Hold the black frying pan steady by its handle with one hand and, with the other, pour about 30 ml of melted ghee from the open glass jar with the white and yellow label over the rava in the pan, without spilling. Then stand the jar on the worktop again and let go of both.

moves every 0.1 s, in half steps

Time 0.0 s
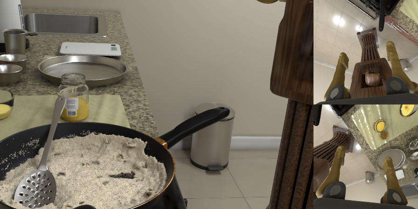C521 R482523493501600499421501562100e557448509 L556512431500600500421500562100e633452448

R503500503 L505500504
R501502504499500502500 L501502503501500503500
R501510504496502505500 L499512504505500506500
R498526506490504512500 L494532505509502511500
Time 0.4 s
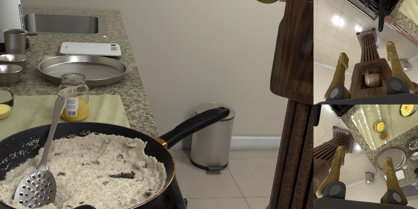C521 R482524493499600498421500562100e557448509 L555513431499600501421498562100e634451448

R498544508482506517500 L488552505516502517500
R495562511476508524500 L482572505522504524500
R491576514470510528500 L477588506527504529500
R488584517469512532500 L473598506529504534500
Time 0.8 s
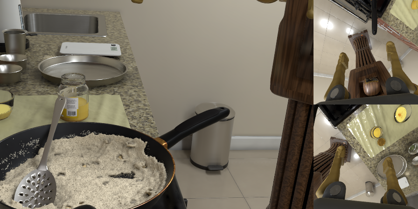C521 R480535495486598485424499565100e558446514 L552525431486598514424480562100e636453441

R488586517468512534500 L473602506531504537500
R488586519468512536500 L473602506532504537500
R490586520466512536500 L473602506533504535500
R489584522468514534500 L473598506531502535500
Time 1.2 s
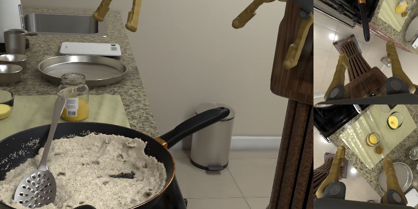C521 R478550497466589469429498571100e550444533 L547543431467589532432454558100e637461425

R490580524472514531500e364578661 L475592507528502532500
R489574522473512532500e371598626 L477588506526502531500
R488574517471512533500e377614592 L478590504528504532500
R486564510466512536500e388624572 L476592503529504534500
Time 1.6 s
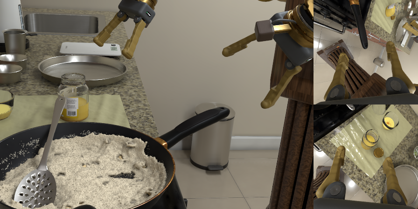C521 R477566500450577460435497576100e530458562 L542558432453575546443434550100e637477409

R484554510466512536500e402630560 L476590503528504532500
R488546513469510532500e419624544 L480578504525502529500
R491536514478506525500e438598518 L487558502517502520500
R498528514487504515500e455568497 L493538502512500514500
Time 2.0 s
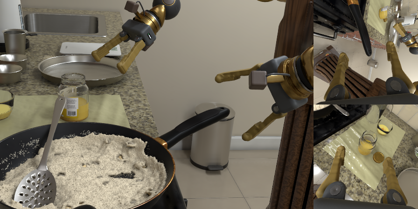C521 R475574501436559451439500580100e518477574 L539571432444561556455420541100e639500398

Re468538482
hold
R504500508499500502500
hold
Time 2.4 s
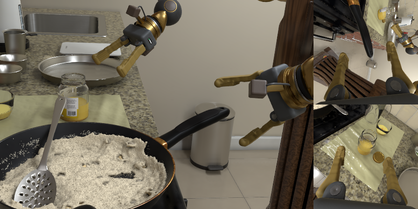C521 R475575501434557451440500580100e516481574 L538573432442558557457419539100e639504396

hold
hold
hold
R501498509 L503498505
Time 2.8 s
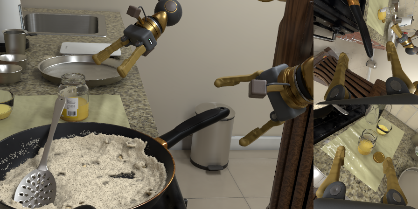C521 R475575501434557451440500580100e516481574 L538572432442558557457419539100e639504396

R501496511 L504496508
hold
hold
hold
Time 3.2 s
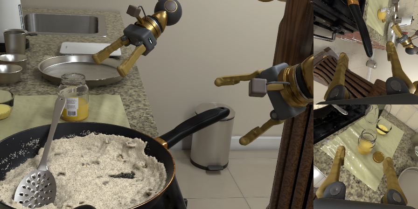C521 R475575502434557451440500580100e516481575 L538572432442558557457419539100e639504396

hold
R495502503e481512473
R486508498e474514463
R473520487e463524449
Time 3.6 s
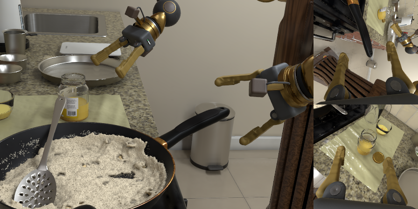C521 R473576501434557451440500580100e515481574 L539572433442558557457419539100e639504396

R459528477
R447538469
R442542465
R442544465
